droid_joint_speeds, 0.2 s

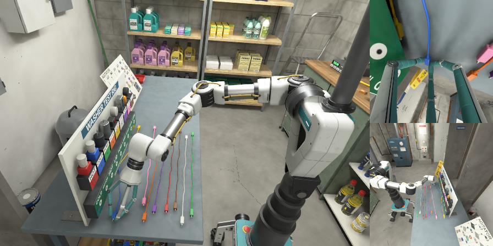R joints 83 9 -101 80 78 -41 -93, 677 220 12, 20 53 -82, -97 24 -9, 12, tips 0 -27 200, 3 1 200, -7 2 201. Torso joints 297. Base. Camera 395 642 783, 10 -81 -57, -99 -16 6

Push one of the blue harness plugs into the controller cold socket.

[0.03, -0.03, 0.05, -0.11, 0.28, -0.17, -0.58, 1.00, 0.000, 0.012, -0.009, -0.032, -0.020, -0.016, 0.035, -0.019, -0.012, 0.000, 0.000, 0.000, 0.00]
